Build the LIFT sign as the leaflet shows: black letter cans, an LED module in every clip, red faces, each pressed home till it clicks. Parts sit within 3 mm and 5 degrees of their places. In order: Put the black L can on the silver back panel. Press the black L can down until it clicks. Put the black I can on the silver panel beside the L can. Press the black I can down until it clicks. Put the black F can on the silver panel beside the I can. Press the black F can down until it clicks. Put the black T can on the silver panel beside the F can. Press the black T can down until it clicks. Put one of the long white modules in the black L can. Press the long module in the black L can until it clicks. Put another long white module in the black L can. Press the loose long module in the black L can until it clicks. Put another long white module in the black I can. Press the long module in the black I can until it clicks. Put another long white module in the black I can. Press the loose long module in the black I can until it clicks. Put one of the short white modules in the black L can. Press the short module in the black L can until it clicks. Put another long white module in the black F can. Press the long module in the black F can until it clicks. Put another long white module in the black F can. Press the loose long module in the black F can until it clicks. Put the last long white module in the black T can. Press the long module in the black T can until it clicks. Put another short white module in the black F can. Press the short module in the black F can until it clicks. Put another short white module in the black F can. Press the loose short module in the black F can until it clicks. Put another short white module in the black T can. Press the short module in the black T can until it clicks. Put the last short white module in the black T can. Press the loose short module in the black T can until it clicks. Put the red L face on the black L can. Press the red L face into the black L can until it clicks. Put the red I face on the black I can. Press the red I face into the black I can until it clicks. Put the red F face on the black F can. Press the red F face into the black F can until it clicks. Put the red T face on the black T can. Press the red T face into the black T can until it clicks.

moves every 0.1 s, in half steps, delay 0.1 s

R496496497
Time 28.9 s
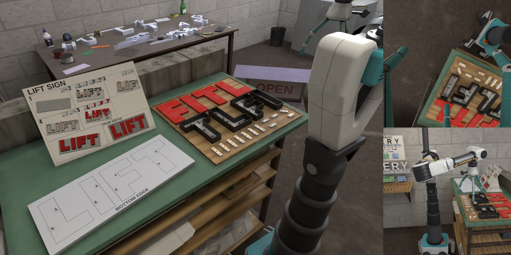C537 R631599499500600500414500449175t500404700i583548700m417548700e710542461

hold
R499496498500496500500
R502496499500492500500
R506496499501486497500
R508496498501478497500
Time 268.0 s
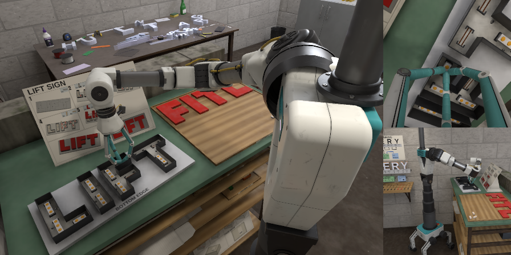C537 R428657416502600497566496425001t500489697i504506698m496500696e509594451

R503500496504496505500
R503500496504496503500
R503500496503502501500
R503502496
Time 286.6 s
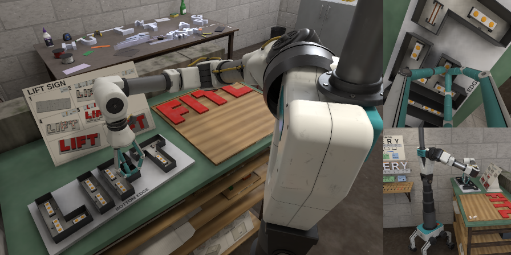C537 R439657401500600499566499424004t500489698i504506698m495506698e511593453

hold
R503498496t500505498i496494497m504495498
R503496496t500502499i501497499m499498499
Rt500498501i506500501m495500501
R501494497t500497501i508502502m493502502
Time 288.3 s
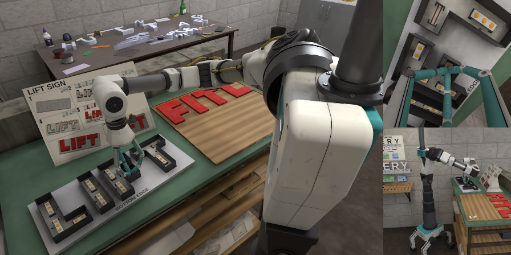C537 R439657401500600500566500425000t500495699i507504698m496503699e511593453

R502518499t500503501i498499502m502498501
R502522499
R502524499t500502501
Ri496497500
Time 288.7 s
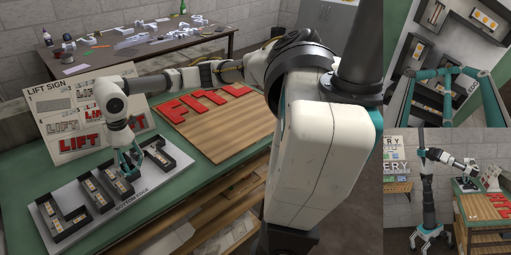C537 R439657401499600500566501425000t500496700i506504699m496504699e511593453

Rt500504498i495497498m505496498
Rt500509497i490494496m510493496
Rt500510496i488493495m511492495
hold
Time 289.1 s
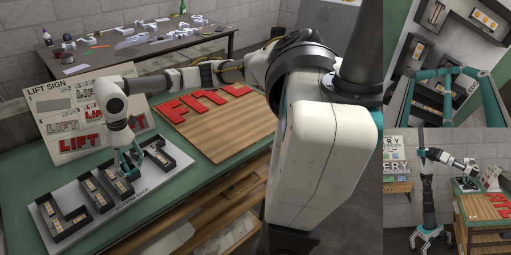C537 R439657401499600500566500425000t500496699i506504699m496504699e511593452

hold
R504514498t500509497
R504502498i489493496
R504480498t500503498i494496497m506495497
R506458499t500494500i503501500m496500500
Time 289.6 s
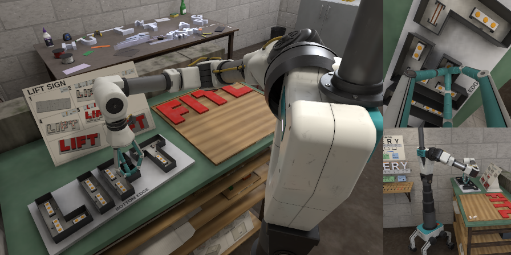C537 R439657401500600500566500425000t500496699i506504699m496504699e511593453

R519444506500502500500t500487501i509505501m490504501
R537448516500506500500m490505501
R562468532500510500500
R584484546500514500500t500498500m497502500
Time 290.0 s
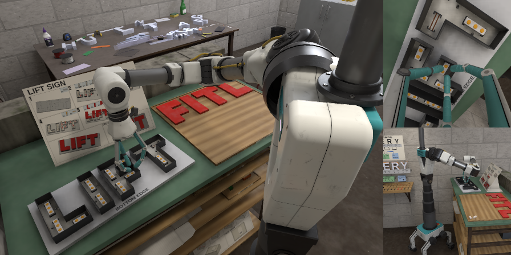C537 R444649404500600500564500423019t500483700i514508700m486508700e514590456

R603494557500516500500i501501500
R615496562499518498500
R618496565499520498500
R621498566499520498500
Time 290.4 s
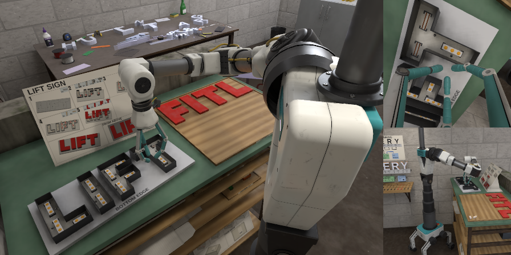C537 R462648415500600500555500417021t500483700i515509700m485509700e535584466

R621498566500520500500
R620498564500518500500
R618496565499518498500
R618498565499520498500
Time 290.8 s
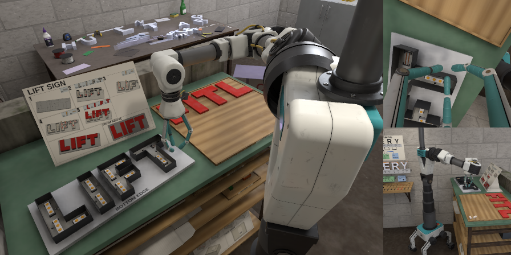C537 R483648427499600500545500411022t500483700i515509700m485509700e559567471

R618498565499520498500
R621496566500520500500
R621496566500520500500e603336461
R619496567500520500500
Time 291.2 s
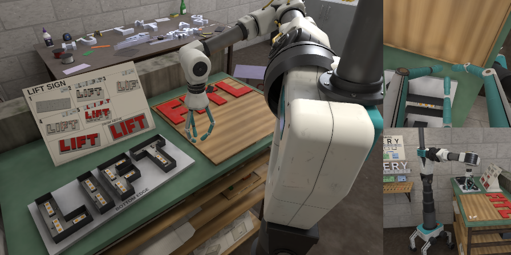C537 R503648439499600500534500406022t500483700i515509700m485509700e579540469

R619498567499520498500
R619498567499520498500
R619498567500520500500
R619498567500520500500
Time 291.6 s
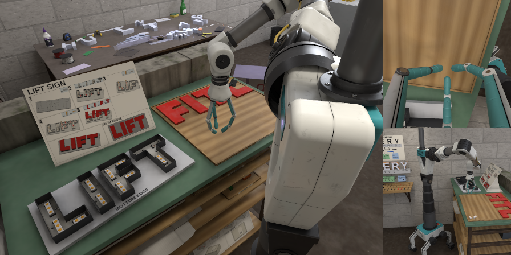C537 R523648451500600499523499403022t500483700i515509700m485509700e592518459

R619496567502520499500
R619496567502520499500e556454442
R619498567500520500500
R618498565500518500500
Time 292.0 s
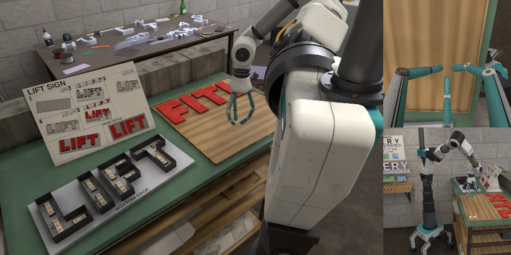C537 R544648463500600500511500401022t500483700i515509700m485509700e601508448

R621498566500518500500
R619498567500520500500
R619498567500520500500
R618498565502520499500e556524464
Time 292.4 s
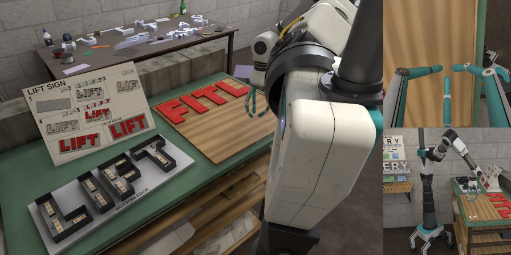C537 R565648475500600499499499400022t500483700i515509700m485509700e611506439

R618498565502520499500
R616500566502520499500
R616504564500520500500
R608510561500518500500
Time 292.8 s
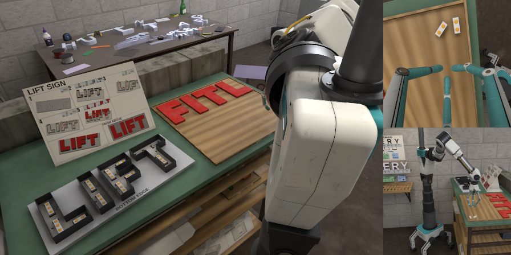C537 R585649487499600500487500401022t500483700i515509700m485509700e619511434

R589524550501514497500
R568534538501510497500
R538536524501506497500
R519528511502504499500
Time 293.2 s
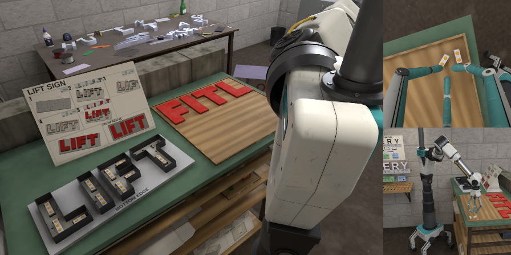C537 R599654495500600499480499402022t500483700i515509700m485509700e622518434

R505516502e503526510
hold
hold
hold
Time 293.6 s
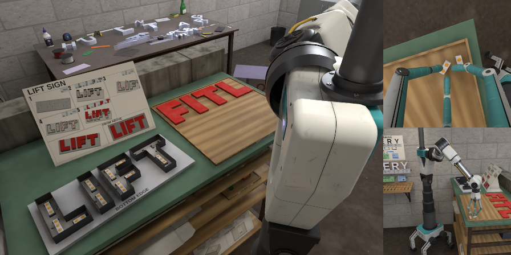C537 R600656495500600500479500402022t500483700i515509700m485509700e623520434

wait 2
R495498498
hold
R493498499
hold
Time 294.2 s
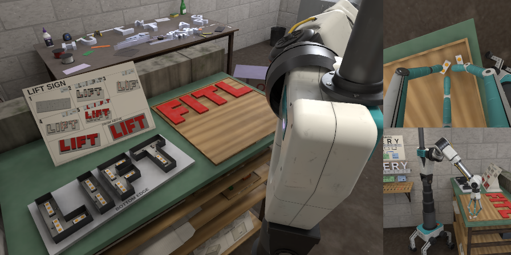C537 R599656495500600500479500402022t500483700i515509700m485509700e623520435

R496496497
hold
hold
R497502499
R497508499
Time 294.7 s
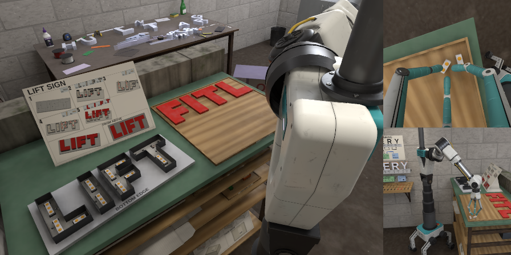C537 R599656495500600500479500402022t500483700i515509700m485509700e623519435

R497514499
R498516496
R498516496
R498512496
